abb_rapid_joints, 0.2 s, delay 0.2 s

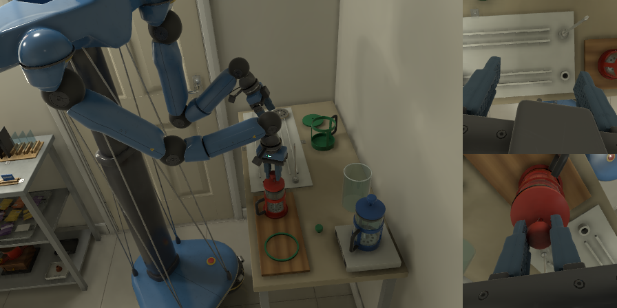R joints -42 35 68 0 -103 -56, 494 155 188, 0 0 -100, -99 -14 0, 26. L joints 26 -9 143 0 -110 -5, 373 357 282, 38 18 -91, 37 -93 -3, 88. Torso joints 845. Base. Camera 1020 -719 1136, -48 61 -63, 83 54 -12
T_ROB_R: MoveAbsJ [-41.7,35.1,67.6,0.2,-102.7,-56.4], vmax, fine, tool0;
T_ROB_R: g_MoveTo 26.3;
T_ROB_L: MoveAbsJ [25.9,-9.0,143.4,0.1,-109.6,-4.8], vmax, fine, tool0;
T_ROB_L: g_MoveTo 87.5;
Set_torso [845.1];
Set_base [0.0,0.0,0.0];

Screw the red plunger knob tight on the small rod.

T_ROB_R: MoveAbsJ [-41.8,35.0,67.3,0.1,-102.4,-3.0], vmax, fine, tool0;
T_ROB_R: g_MoveTo 0.3;
T_ROB_L: MoveAbsJ [25.8,-8.9,143.3,0.1,-109.7,-4.7], vmax, fine, tool0;
Set_base [0.1,0.1,0.0];
